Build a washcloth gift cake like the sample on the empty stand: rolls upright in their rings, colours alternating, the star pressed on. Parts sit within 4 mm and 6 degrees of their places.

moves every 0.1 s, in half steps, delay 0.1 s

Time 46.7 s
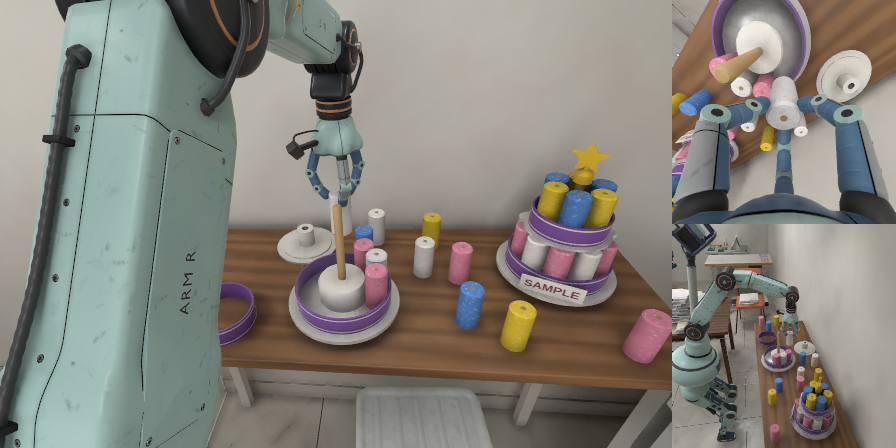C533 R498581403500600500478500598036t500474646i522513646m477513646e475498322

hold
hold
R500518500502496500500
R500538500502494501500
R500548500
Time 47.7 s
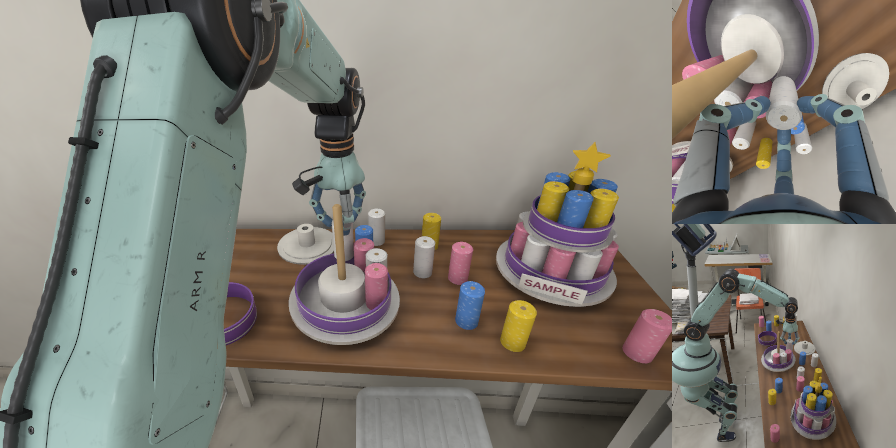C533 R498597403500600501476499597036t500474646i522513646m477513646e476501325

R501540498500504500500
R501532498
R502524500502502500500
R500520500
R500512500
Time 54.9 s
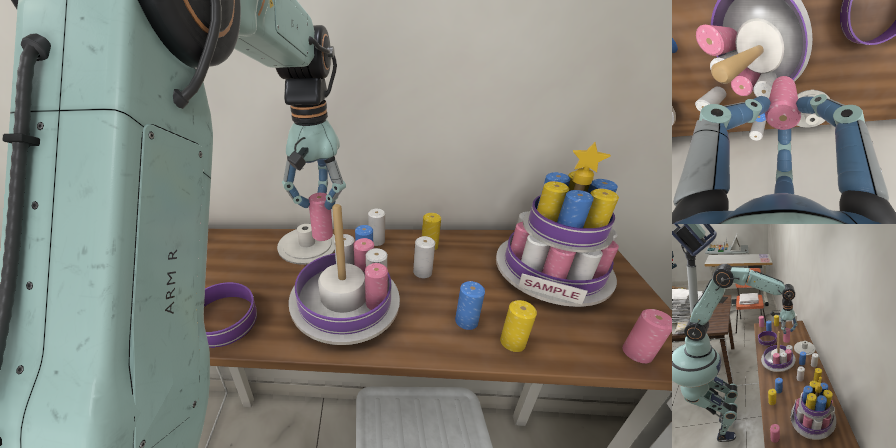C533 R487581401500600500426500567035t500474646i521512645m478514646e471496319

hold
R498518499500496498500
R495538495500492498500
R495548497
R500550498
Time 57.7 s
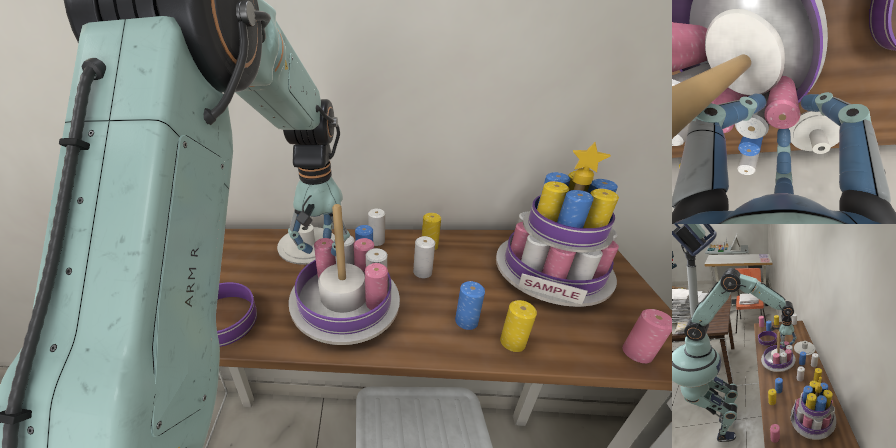C533 R487607401501600500425501567047t500468646i527516646m473516646e472502327

R502450508500508500500
R510444516500516500500t500499500i502501500m498501500
R540456521500526500500t500499500
R569476520500532500500t500498500i502501500m498501500
R589494517500534502500
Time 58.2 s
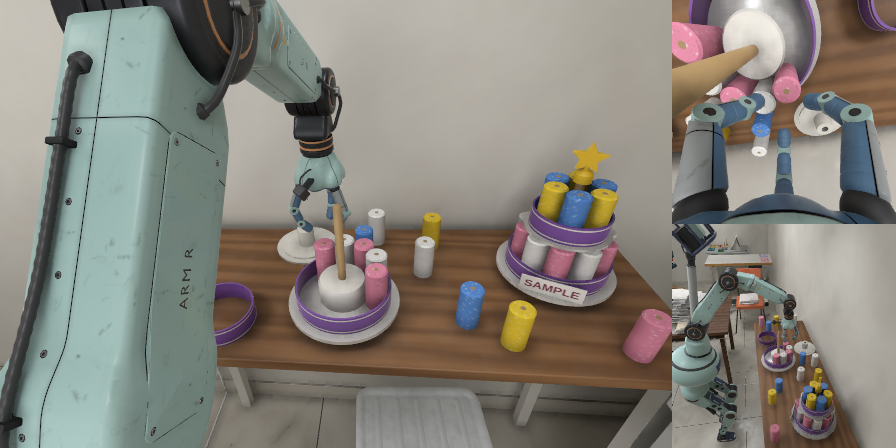C533 R491595403501600500434501575051t500467646i529517646m471517646e473500325

R599506514500532502500t500498500
R604516511500532500500
R601522509500530498500t500499500i501501500m499501500
R601524507502528500500
R599526508502526500500t500499500i502501500m498501500
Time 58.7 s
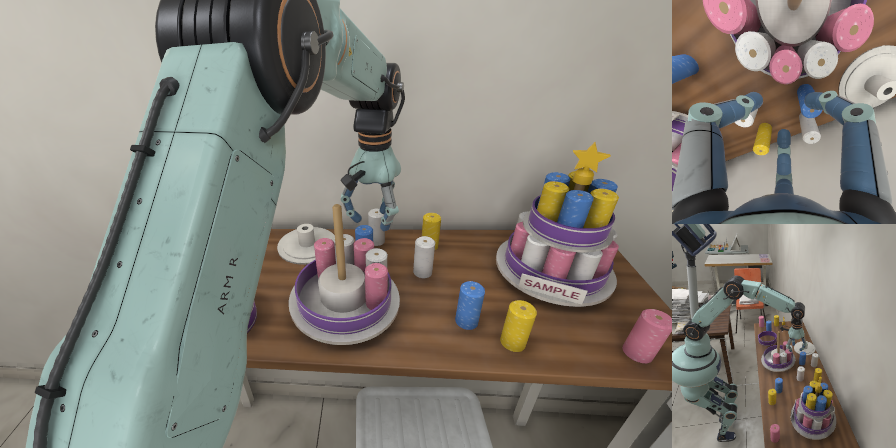C533 R517597407500600499459501591055t500464646i530518646m470518647e485509331

R597528506500526500500
R584532505500524498500t500499500
R555536505501520498500t500499500
R525534502502514500500
R508522500
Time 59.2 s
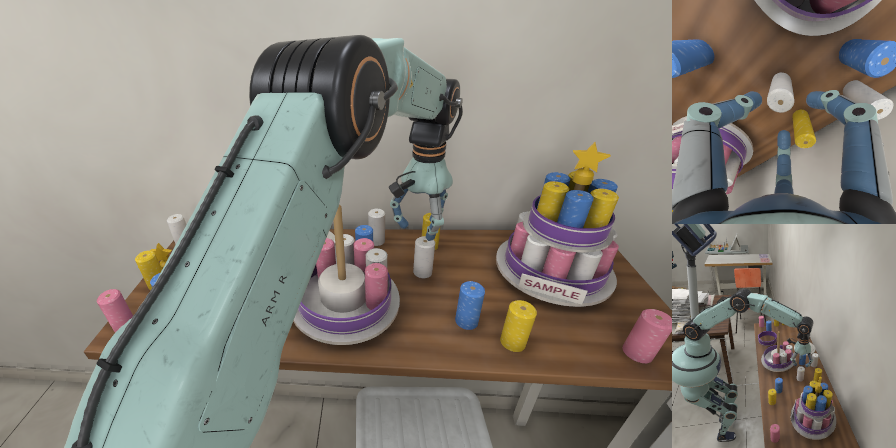C533 R540605409500600500481500598058t500463646i532519646m468519647e497521337

R502508500500502498500
hold
R498500500500500500500
R498502500t500501500i499499500m501499500
R500514498i500499500m501500500
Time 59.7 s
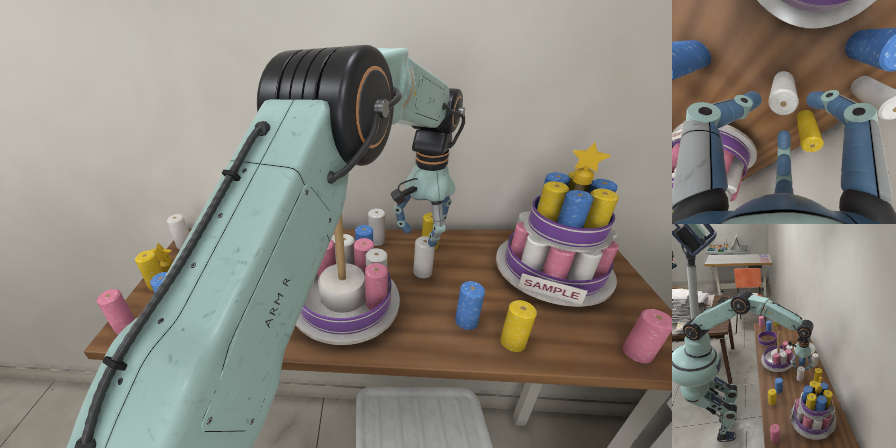C533 R541608409500600500485500599059t500463646i532519646m468519647e498522337

R500528498
R500534498t500505499i494496498m506496498
R500532500t500500501i499500500m500499500
R500520500t500505499i493497499m507496499
Rt500499500i502501501m498501501
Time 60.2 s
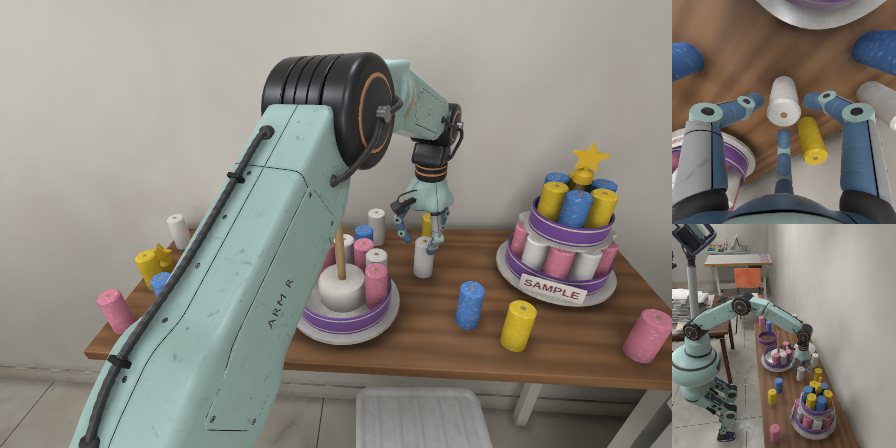C533 R541614408500600500484500599051t500466646i529516646m471516646e499524338

Rt500499500i502501501
Rt500505501i497498501m504498501
Rt500511500i490495500m510494500
Rt500512500i489494500m511494500
Rt500502499i497498499m503498499
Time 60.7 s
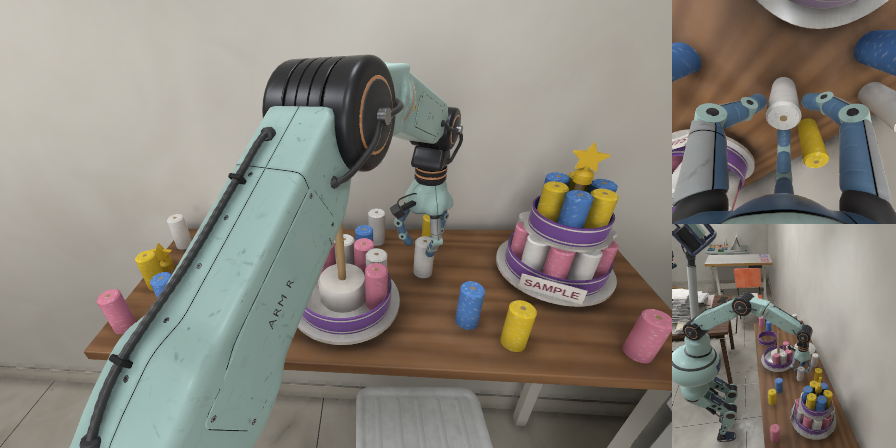C533 R541615408500600500484500599047t500469647i528516647m473516647e499524338

Rt500507497i490494495m510494495
Rt500513494i483490491m518490490
R500496500t500516493i480489490m520489489
R500478500500502500500
R498454500500506500500m519490491
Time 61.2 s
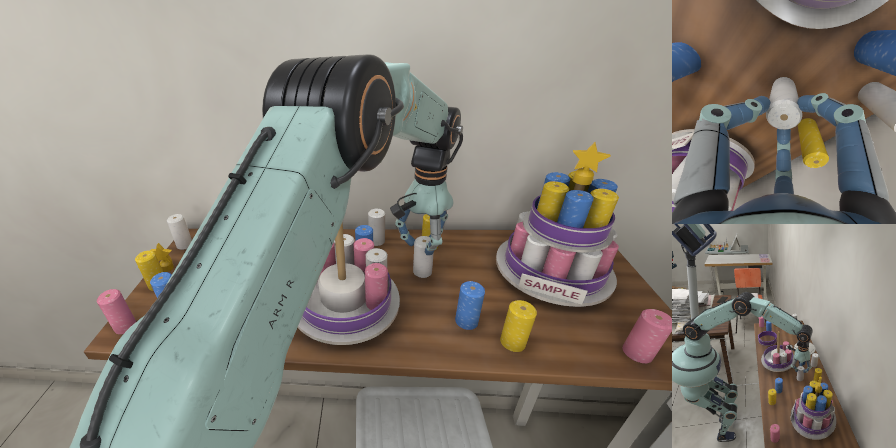C533 R541615408500600500484500599036t500474646i523513646m478512646e499524338

R494428500500514500500m519489491
R485408500500522500500
R469402502500528500500
R451406502500530500500
R429424504500530500500
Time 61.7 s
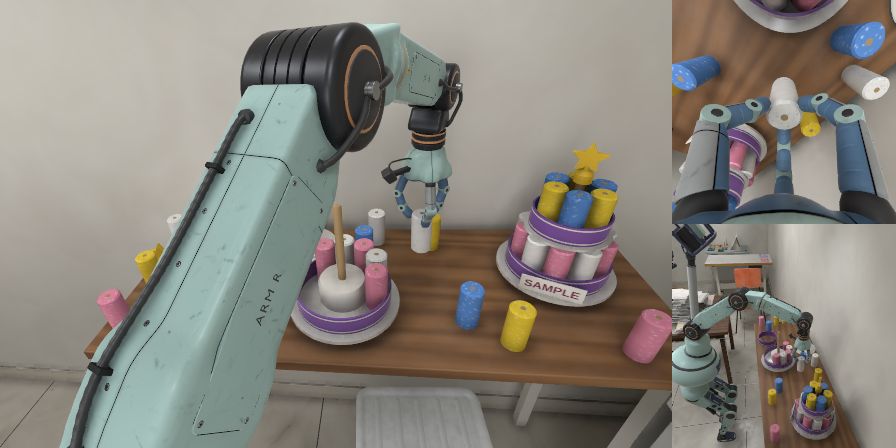C533 R538595408500600500500500600036t500474646i523513646m478513646e495517334

R412442504498530500500
R399462501498528500500
R394478498500526500500
R392484490500526502500
R394484480500526502500
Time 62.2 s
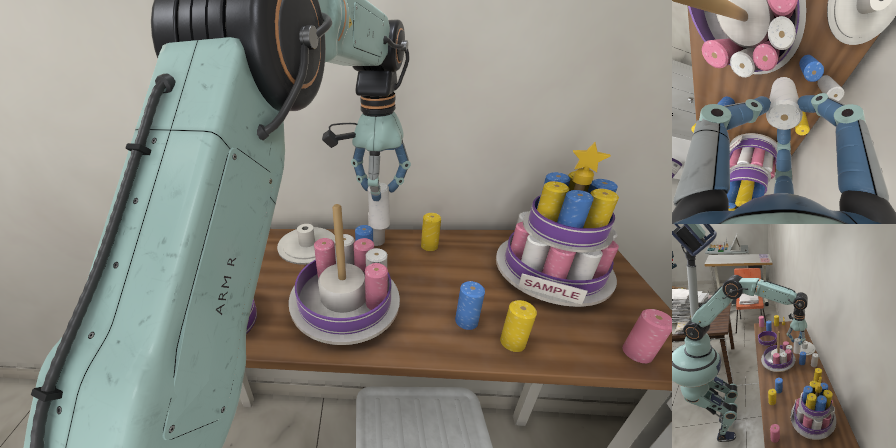C533 R514581409501600500527500596036t500474646i523513646m478513646e482505329

R397484466499526502500
R402484457499526502500
R412486446500526500500
R425492441500524500500
R452510457499518502500
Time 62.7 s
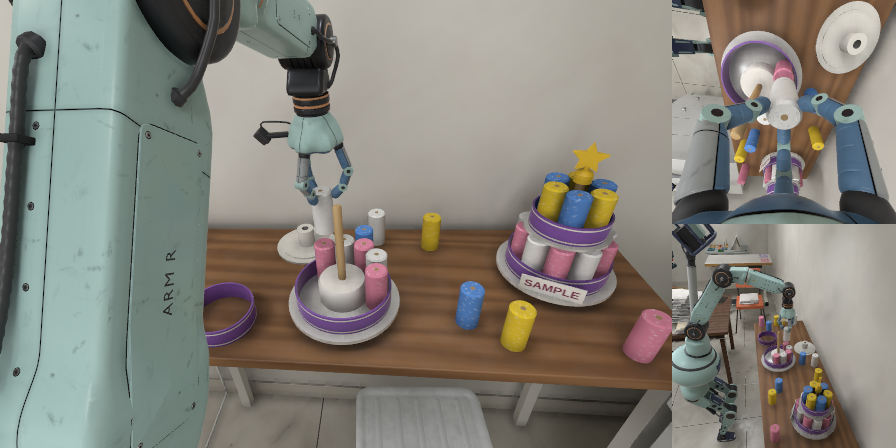C533 R487577399501600501550499587036t500474646i523513646m478513646e470494316

R481528480499512502500
R497524497498508500500
R500510500
hold
hold
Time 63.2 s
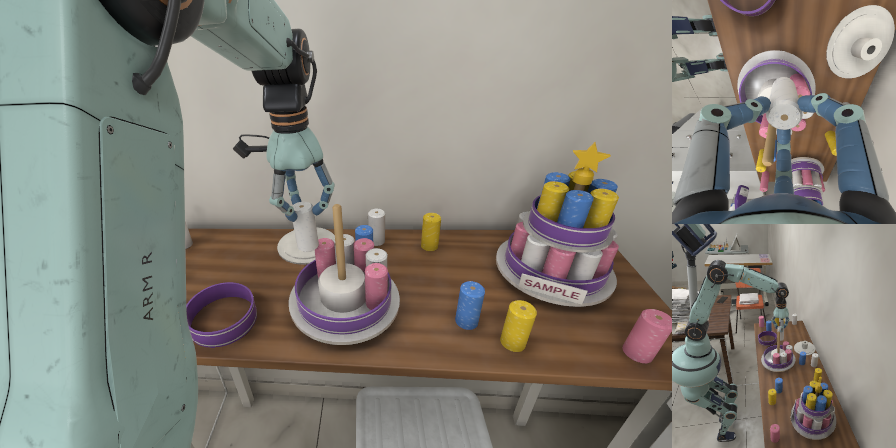C533 R480581393501600500559500581036t500474646i523513646m478513646e468491312

R501518498503496505500
R502536493504492507500
R502546493
R500550498500498502500i480490490
R500554500
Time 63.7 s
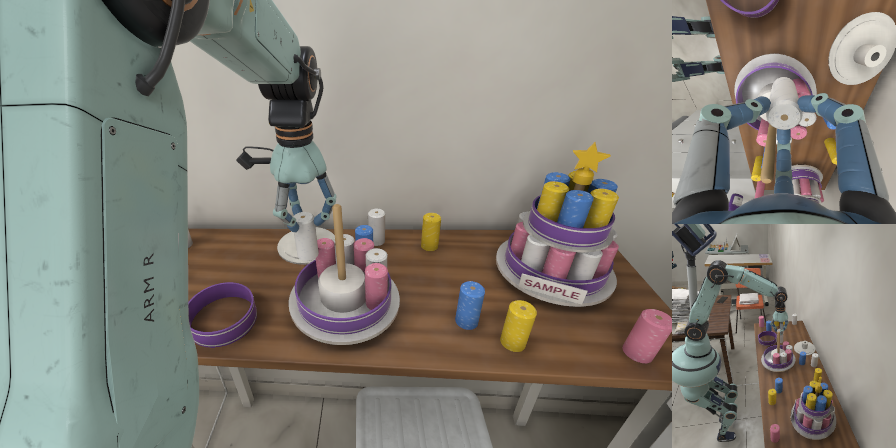C533 R480587392497600501556500583036t500474646i523513646m478513646e468492312

R500552500
R500548500
R500544502502502500500
R501538504502506500500
R500532502500506500500
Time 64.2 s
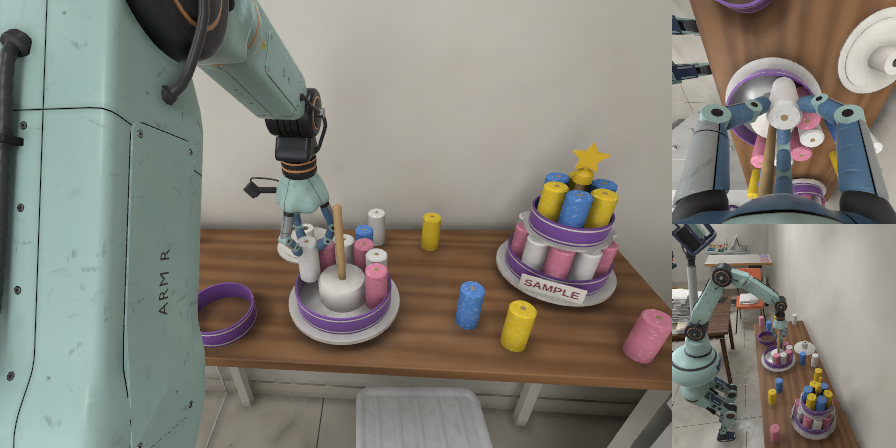C533 R480600392497600501556501583036t500474646i523513646m478513646e469495317

R500526500
R500520500
hold
R500502500
hold
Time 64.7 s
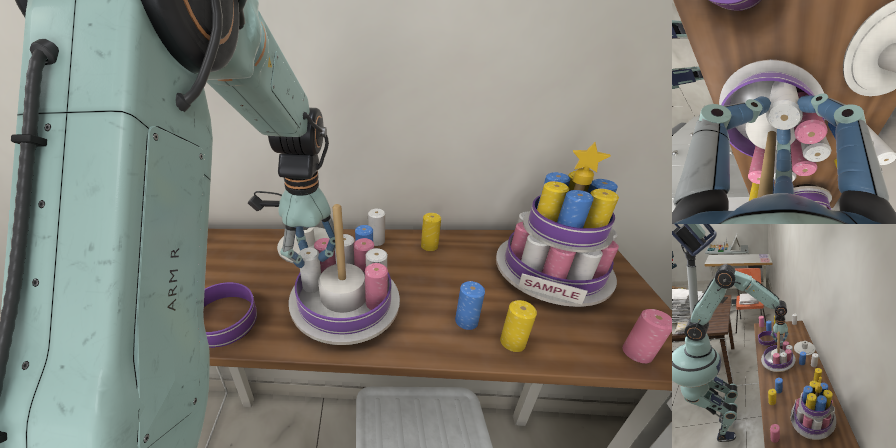C533 R480607393497600502559501581036t500474646i523513646m478513646e470497320

hold
Rt500507497i489495496m510494496
Rt500501500i499500500m501500500
Rt500498500i502501500m498501500
Rt500496500i503502500m497502500
Ri503501500
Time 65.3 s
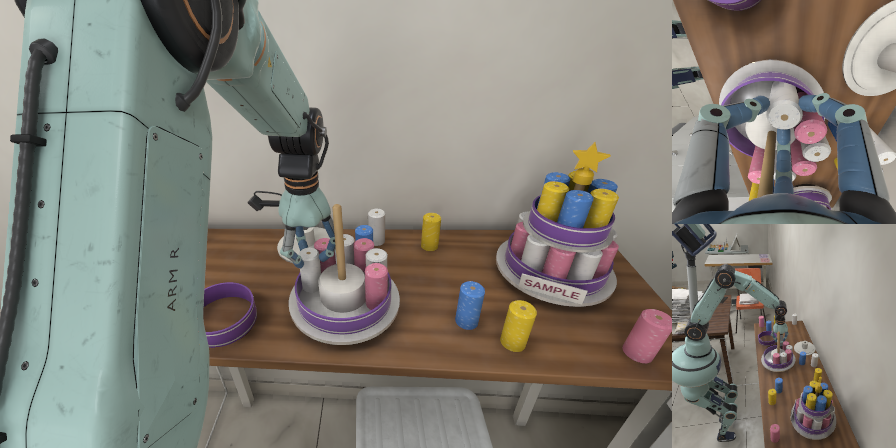C533 R480607393497600502559500581040t500472646i525514646m476514647e470497320

Ri502501500
Rt500498500i502501500m498501500
Rm498501500
R500490500i501501500m498501500
R500472500m499501500
R490458501500498500500t500499500i501501500m499501500
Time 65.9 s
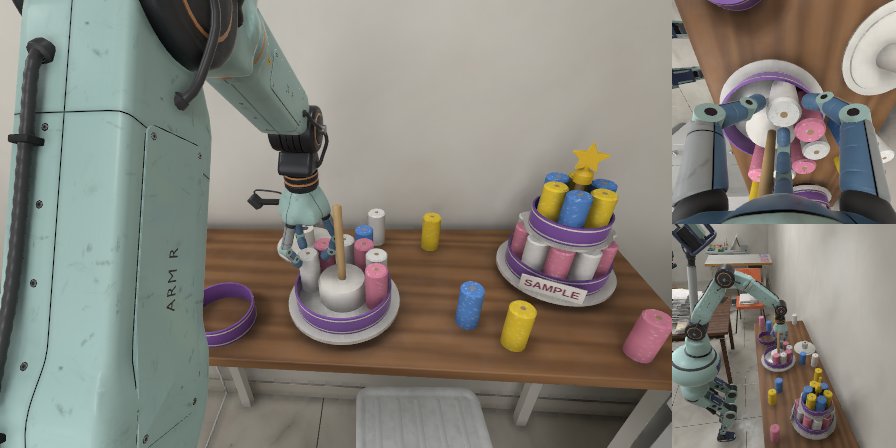C533 R480606393497600502559500581048t500468646i528516646m472516646e470497320

R472456503500494500500t500499501
R445464502500488498500t500498501
R417478496500484498500
R398490489500482500500t500499500i501501500m499501500
R395500485500482500500
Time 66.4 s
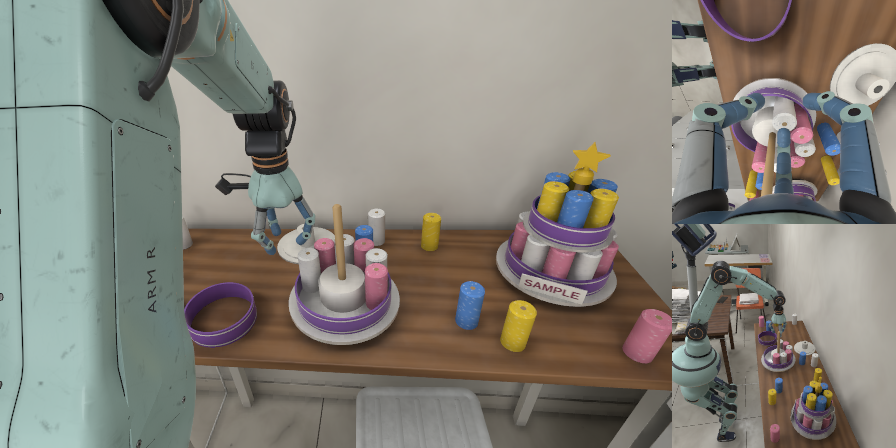C533 R466597392498600502551499586050t500467647i529517646m471516647e465493315

R395504483500482500500t500499500m499501500
R394504481500480500500i501500500
R396506481498482500500t500499500i501500500m499501500
R396508479498482500500
R396510481500482500500t500499500i501501500
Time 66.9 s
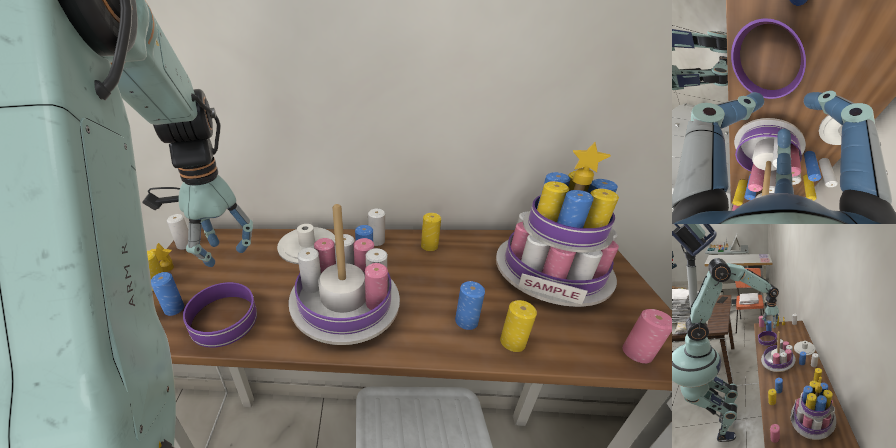C533 R437598387499600501535499594053t500465647i530517647m470518647e457492313

R396510481500482500500m499500500
R396510479498482500500t500499500i501501500
R396508481498482500500m499500500
R396508481500482500500t500499500i501500500m499501500
R396510479500482500500
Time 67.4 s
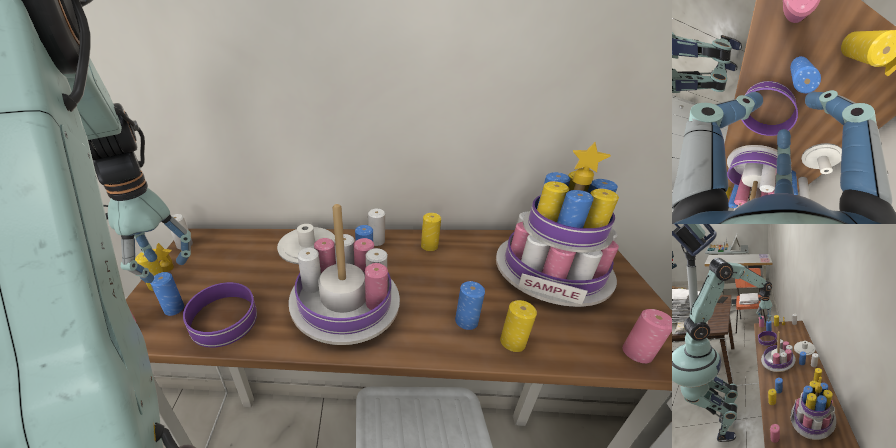C533 R409600382500600500518500598056t500464647i531518647m469518647e447495316

R398512481500482502500t500499500i501501500m499501500
R400514482499482502500t500499500
R422520487498486500500
R457530492500488500500
R483530496500492502500
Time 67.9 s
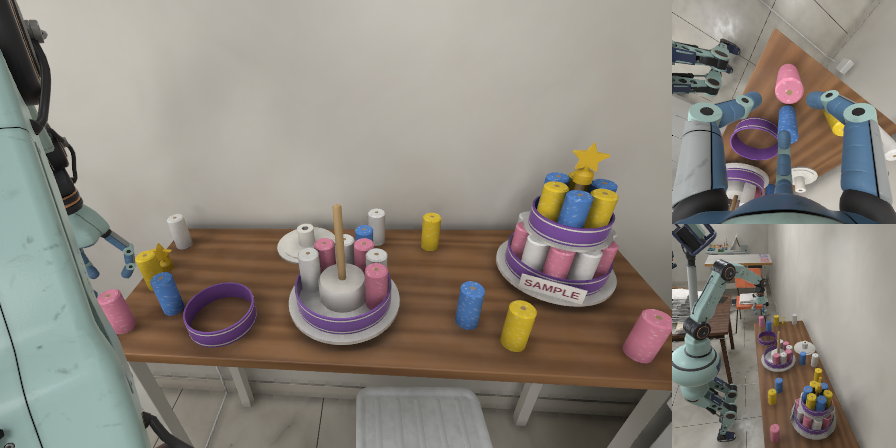C533 R385605377501600500503500600058t500463647i532519647m468519647e434500319

hold
hold
hold
hold
R497516505
